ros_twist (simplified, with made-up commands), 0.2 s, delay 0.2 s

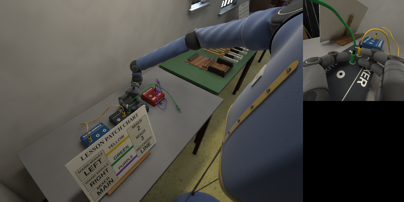R 689 -253 854, -25 95 -19, 96 26 5, 29, tips 0 -26 159, 15 25 160, -15 25 160. Base. Camera 272 409 1665, 27 -67 -69, -91 -40 4

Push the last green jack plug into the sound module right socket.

twist: {linear: {x: -0.032, y: -0.125, z: 0.166}, angular: {x: -0.23, y: -0.55, z: 0.33}}
gripper: {position: 0.027}
thumb: {thumb_x: 0.000, thumb_y: 0.000, thumb_z: 0.000}
index: {index_x: 0.000, index_y: 0.000, index_z: 0.000}
middle: {middle_x: 0.000, middle_y: 0.000, middle_z: 0.000}
cmd_vel: {linear: {x: 0.000, y: 0.000}, angular: {z: 0.00}}
